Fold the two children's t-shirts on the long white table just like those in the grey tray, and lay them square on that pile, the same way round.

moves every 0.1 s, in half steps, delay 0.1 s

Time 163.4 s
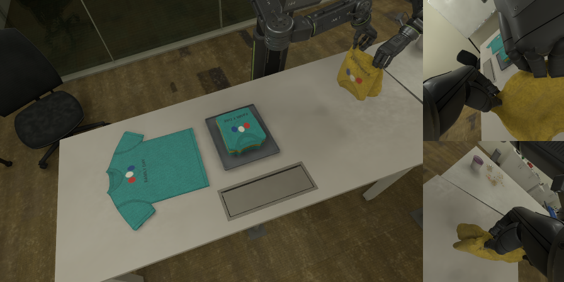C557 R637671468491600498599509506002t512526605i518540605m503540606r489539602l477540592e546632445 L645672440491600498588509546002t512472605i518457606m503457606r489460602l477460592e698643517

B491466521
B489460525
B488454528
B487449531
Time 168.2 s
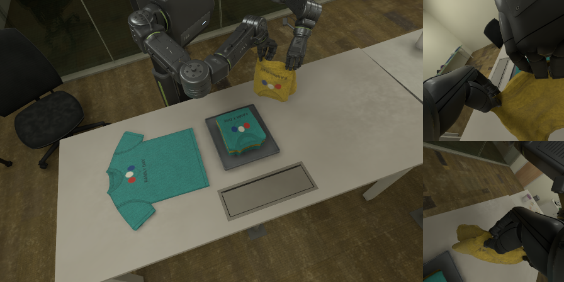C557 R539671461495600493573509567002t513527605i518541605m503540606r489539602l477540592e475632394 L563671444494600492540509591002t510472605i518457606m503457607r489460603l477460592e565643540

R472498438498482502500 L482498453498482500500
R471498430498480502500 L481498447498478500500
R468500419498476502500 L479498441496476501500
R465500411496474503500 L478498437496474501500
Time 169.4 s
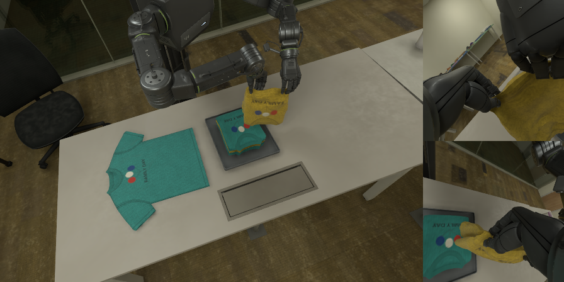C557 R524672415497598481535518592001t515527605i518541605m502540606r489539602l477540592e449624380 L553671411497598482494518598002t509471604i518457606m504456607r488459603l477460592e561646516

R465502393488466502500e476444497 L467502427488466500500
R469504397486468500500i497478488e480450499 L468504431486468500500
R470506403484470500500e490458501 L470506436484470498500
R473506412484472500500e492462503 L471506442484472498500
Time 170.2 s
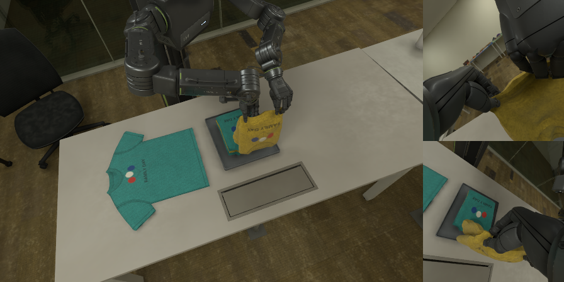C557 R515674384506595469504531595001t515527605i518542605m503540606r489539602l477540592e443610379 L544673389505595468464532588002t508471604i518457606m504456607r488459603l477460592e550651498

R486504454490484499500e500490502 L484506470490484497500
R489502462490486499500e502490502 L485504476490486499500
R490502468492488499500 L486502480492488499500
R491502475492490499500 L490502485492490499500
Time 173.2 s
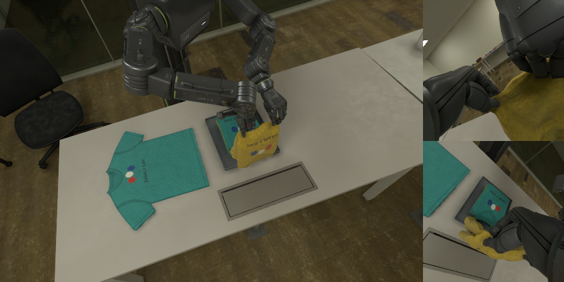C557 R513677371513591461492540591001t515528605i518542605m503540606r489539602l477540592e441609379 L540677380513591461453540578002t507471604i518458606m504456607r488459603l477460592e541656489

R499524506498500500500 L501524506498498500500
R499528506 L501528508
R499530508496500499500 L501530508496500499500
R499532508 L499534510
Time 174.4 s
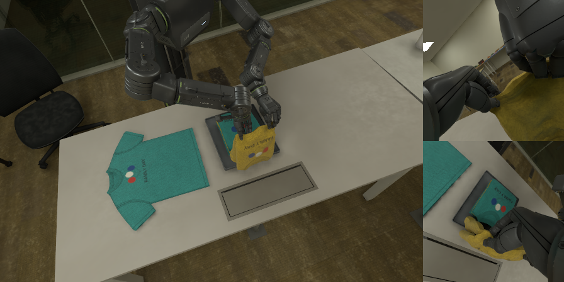C557 R511691379515589456493545589001t515528605i518542605m503540606r489539602l477540592e441613378 L538691388515589456453545576002t507471604i518458606m504456607r488459603l477460592e540667499

R474528575494500497500e492510497 L476528574494500497500e506536563
R474530575e492520497 L476530576494500497500e504534565
R474532575496500498500e500522498 L476532576494500499500
R476536576496500499500 L476536576
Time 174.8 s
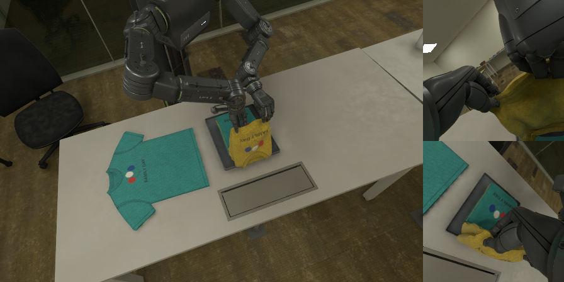C557 R507696390516587453493548587001t515528605i518542605m503540606r489539602l477540592e440613378 L534696399516587453454548574002t507471604i518458606m504455607r488459603l477460592e541673510

R478538574494500499500 L476542574496500499500
R477542572 L479544572496500498500
R477544570496500498500e520534503 L479546570494500497500
R477544568496500498500e516542500 L479546566
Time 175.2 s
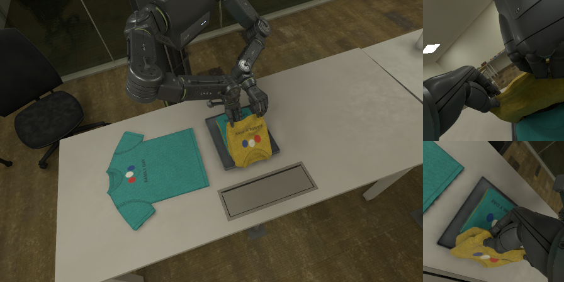C557 R503702402516585451493551586001t515528605i518542605m503540606r489539602l477540592e442616378 L531702411516586451454551573002t507471604i518458606m504455607r488459603l477460592e540678521

R479544566496500498500e518544502 L480544564494500499500e489516541
R480542560496500498500 L480542560e487518557
R481538556494500497500 L480538558494500499500
R483534554 L483536554
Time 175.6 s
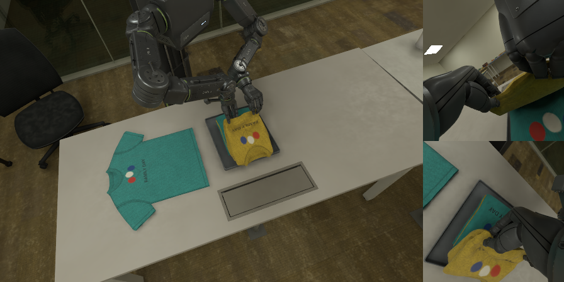C557 R500710412517584449494553585001t515528605i518541605m503540606r489539602l477540592e444623378 L527709421517584449454553571002t507471604i518458606m504455607r488459603l477460592e538682531

R483532550496500499500 L483532550496500498500
R484528544496500499500 L486530545496500498500
R487526541496500499500 L489526541
R487522537 L489524535496500499500
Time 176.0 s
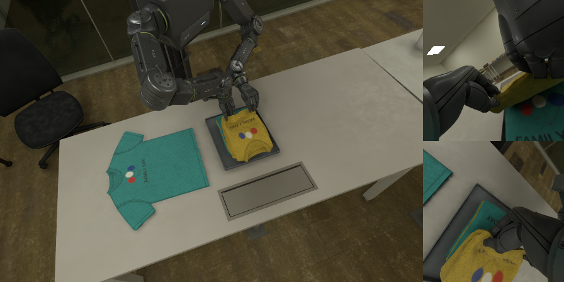C557 R497715420518583447495555583001t515527605i518541605m503540606r489539602l477540592e449627380 L525715429518583447455555570002t507471604i518458606m504455608r488459603l477460592e535685539

R490520533496500498500 L490520531
R490518529 L490518529496500499500
R491514525 L493514525
R491512521498500500500 L493512521
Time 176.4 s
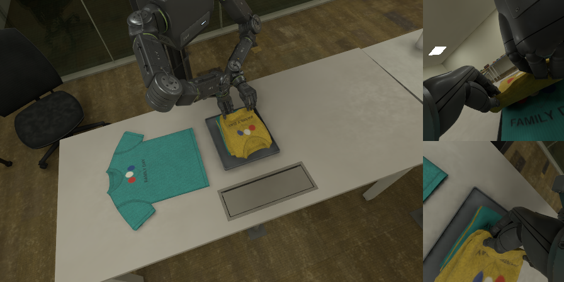C557 R496719425518582445495557582001t515527605i518541605m503540606r489539602l477540592e452631381 L523719434518582445455556569002t507471604i518458606m504455608r488459603l477460592e533686544

R494510517 L494510517
R494510515498500500500 L494510517498500500500
R494508513 L494508515e501498508
R495506511
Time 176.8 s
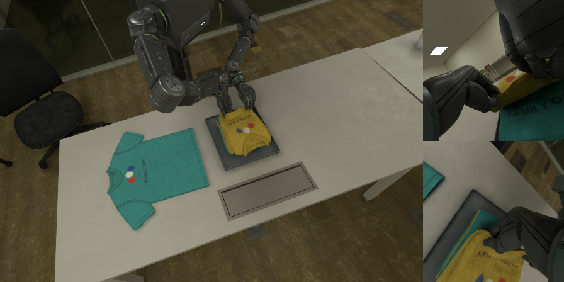C557 R495721428518581444495557582001t515527605i518541605m503540606r489539602l477540592e453634382 L522721437518581444455557569002t507471604i518458606m504455608r488459603l477460592e532686547

hold
hold
L500500502
hold
hold
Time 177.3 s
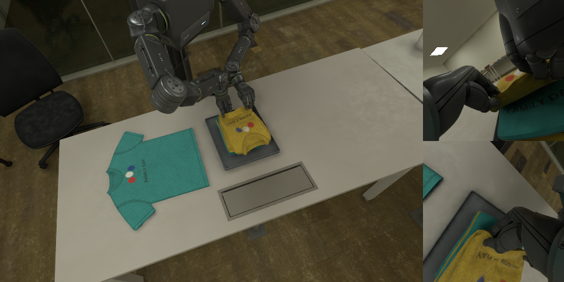C557 R494722429519581444495557582001t515527605i518541605m503540606r489539602l477540592e454635382 L522721438518581444455558568002t507471604i518458606m504455608r488459603l477460592e532686548

hold
hold
R500498502
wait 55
L499500504500500498500
R496500503498502500500 L499500504500502498500
R493502507 L497502506
R493502511498504500500 L495504505498504500500
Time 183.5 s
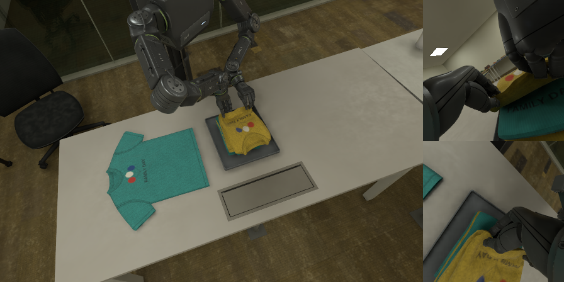C557 R494722429518581444496558582001t515527605i518541605m503540606r489539602l477540592e454635382 L522722438519581444456558569002t507471604i518458606m504455608r488459603l477460592e532686548

R492504513498506500500 L495506509498504500500
R490506515 L493506511498506500500
R490510517498506500500 L492508513498506500500
R490510519498506500500 L492510513498506500500
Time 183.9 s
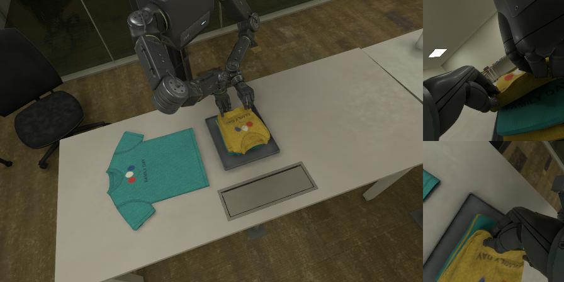C557 R493722431517580443498558581001t515527605i518541605m503540606r489539602l477540592e455637383 L521723439517580443458558569002t507471604i518458606m504455608r488459603l477460592e532686549

R489510521498506500500 L492512515496506498500
R492510519496506499500 L492512515
R492510517 L494510513
R494508515 L496508512498502500500
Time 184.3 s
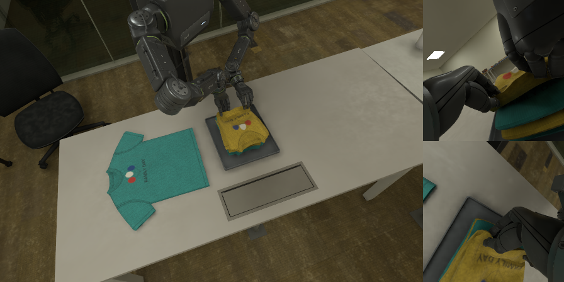C557 R492724434515579441500560580001t515527605i518541605m503540606r489539602l477540592e456639384 L519724441516579441460560570002t507471604i518458606m504455608r488459603l477460592e531686551

R495506511498502500500 L497506508498502500500
R495504507 L497504506
hold
hold
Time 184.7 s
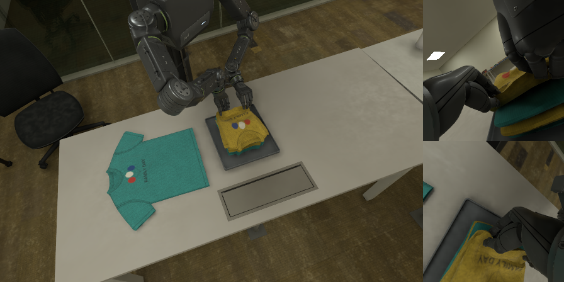C557 R491725435515579440501560580001t515527605i518541605m503540606r489539602l477540592e457641385 L519726442516579440461560570002t507471604i518458606m504455608r488459603l477460592e531686552

hold
hold
hold
hold
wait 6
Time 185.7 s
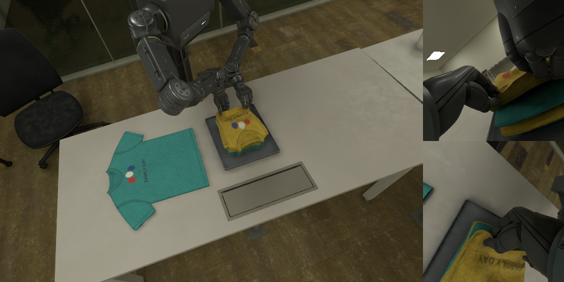C557 R491726436515579440501560580001t515527605i518541605m503540606r489539602l477540592e457642385 L519726442516579440461560570002t507471604i518458606m504455608r488459603l477460592e531686553

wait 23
R498498502500502498500t502534482i498482490m502491494r500501501l499502500 L499498504500502500500t509467483i497519491m501512493r501501500l499498500
Rt499517493i500501499m501505498r500508501l496511502 Lt507485494i499503498m500499497r500490501l497489501
R496498503t498494499i500517500m500520500r499521501l498525501 L499496506500502502500t505508500i500484501m498487499r500480500l498479501
R495496505t497484500i500522500m501523500r500524500l501524500 L497496506t504517500i500480500m497484498r500479499l501475499
R495496507t498479501i499520499m501519499r501519499l503517498 L497496506t504521501i499477498m498486498r501485498l502484499
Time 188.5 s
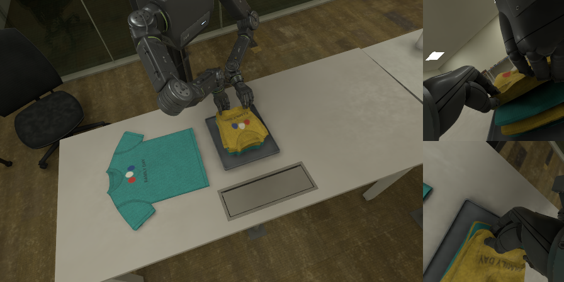C557 R491725436515579440502560580005t514530603i518548606m502548606r489548603l474551594e457642385 L519725443515579440462560570005t509470603i518454607m505450606r488449604l475450593e531685553

R497496510t499486500i500512499l502506498 L497496508t501513500i499486498m499489499r501492498l502492499
R496498512t500496500i500504500m501504500l501503499 L497498510t500504500i499494499m500494500r501497499l501497500
R496498514i500499500 L494498513
R494498515i500499500m500499500 L494498517
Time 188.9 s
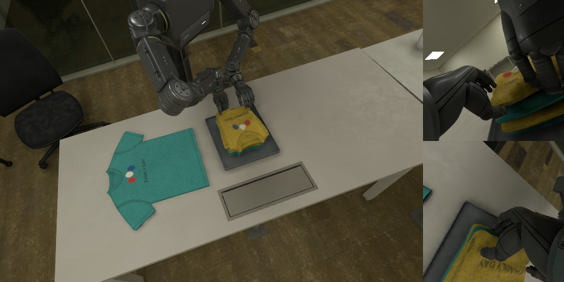C557 R490725437515579440502560580043t512511604i518567605m504567605r490566602l477567592e457642386 L519725444514579440461560570041t513488604i517433605m503435605r489434602l477433592e531685554

R494496517 L493496519
R493496521 L493496521
R493494525502500500500 L491494523
R490492529504500501500 L490492527504500501500
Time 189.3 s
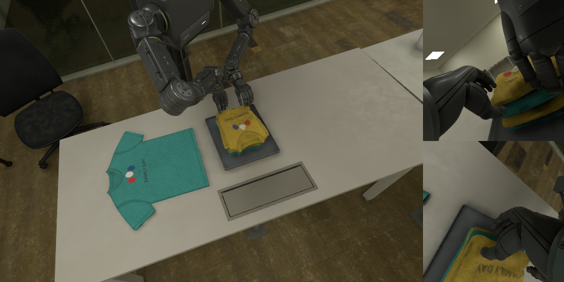C557 R489725439515579440502560580041t513512604i518566605m504566605r490567602l477568592e459643387 L518725447514579440461560570041t513487604i517433605m504434605r489434602l477432592e531684557

R488488533506500501500 L488488533506500501500
R488484533508500501500 L490484533508500501500
R488482529510500503500 L488482529510502501500
R491478521512500504500 L492478519512502502500e521484507
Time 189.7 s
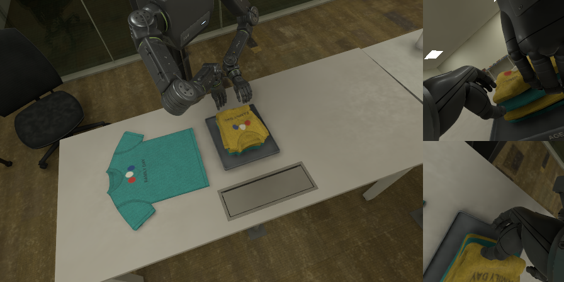C557 R488723444515580442502558581041t513512604i518566605m504566605r490567602l477568592e460644388 L517723451514580442461558572041t513487604i517433605m504434605r489434602l477432592e532683560

R494476513514502504500 L495476509512502504500e525484497
R495472507516506502500 L498472502516504504500
R495468505518510502500 L496468498518508504500
R493462505520514503500e474470481 L495462493520514503500
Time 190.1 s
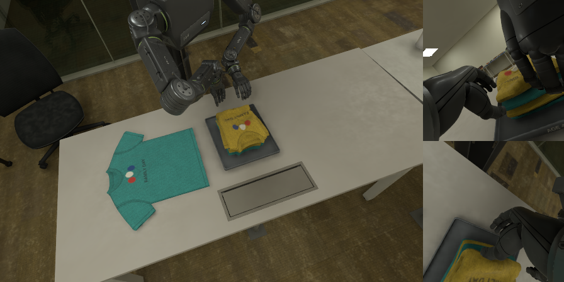C557 R487720447512585448502552585041t513512604i518566605m504566605r490567602l477568592e459643386 L516720454512584448461552576041t513487604i517433605m504434605r489434602l477432592e535680561

R491458507522516505500e470470480 L493458491522518503500
R491452507526520503500 L494452487526522503500
R491450507528524504500 L492448485528524504500
R491446509530526502500 L492444481530528502500
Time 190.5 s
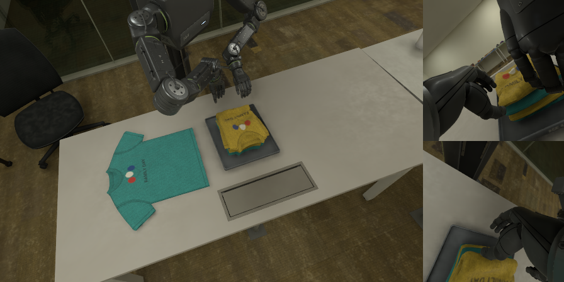C557 R486713448507590458509542590041t513512604i518566605m504566605r490567602l477568592e454638383 L515713453506590457467542584041t512487604i517433605m504434605r489434602l477432592e542676557

R491446509530528502500 L490444481530528502500
R493460507522520501500 L492458487522522501500
hold
L496490499506506501500
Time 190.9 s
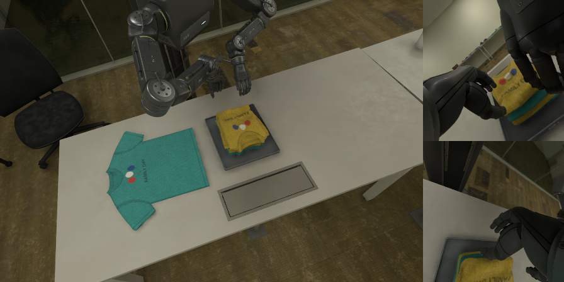C557 R484705450500596472521527594041t513512604i518566605m504566605r490567602l477568592e445635380 L514705450500596472479528594041t512487604i517434605m504434605r489434602l477432592e551669548

hold
R500498502 L500498502
hold
hold
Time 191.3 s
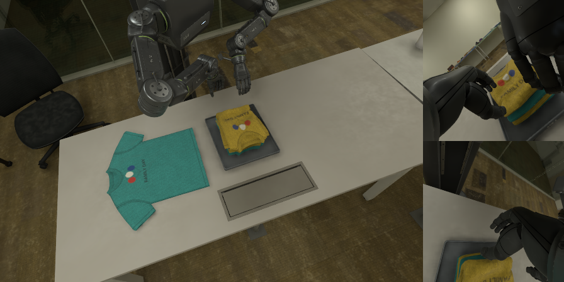C557 R484704450500597474523525594041t513512604i518566605m504566605r490567602l477568592e444635379 L514704450499597474482525595041t512487604i517434605m504434605r489434602l477432592e552667546

hold
hold
L499500504
hold
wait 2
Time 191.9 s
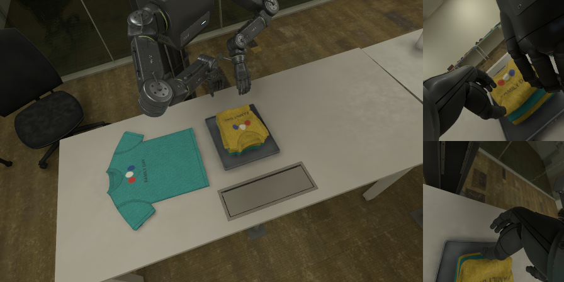C557 R484704450500597474523525594041t513512604i518566605m504566605r490567602l477568592e444635379 L514704450499597474482525595041t512487604i517434605m504434605r489434602l477432592e552667546

R502500486502510500500 L502498500
R506502470504518499500 L504498499
R508502457506526499500 L506498497502498498500
R508502451506528499500 L507500495
R508502451506528499500 L509500495
